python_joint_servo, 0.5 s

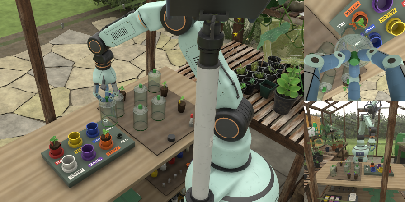R joints -19 24 97 -2 55 -2, 477 160 284, 0 -1 -100, 93 37 -1, 13, tips 0 -15 146, 13 7 146, -12 7 146. Torso joints 320. Base. Camera -423 753 1076, 58 -55 -60, -68 -73 1
arm.servo_j([-0.331, 0.414, 1.701, -0.039, 0.968, -0.031])
arm.gripper.move(0.013)
arm.move_thumb(0.000, -0.015, 0.146)
arm.move_index(0.013, 0.007, 0.146)
arm.move_middle(-0.012, 0.007, 0.146)
torso.move(0.320)
base.move(0.000, 0.000, 0.000)

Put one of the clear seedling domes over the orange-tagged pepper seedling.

arm.servo_j([-0.382, 0.436, 1.677, -0.034, 0.968, 0.014])
arm.gripper.move(0.000)
arm.move_thumb(0.000, -0.006, 0.142)
arm.move_index(0.001, 0.000, 0.140)
arm.move_middle(-0.001, 0.000, 0.140)
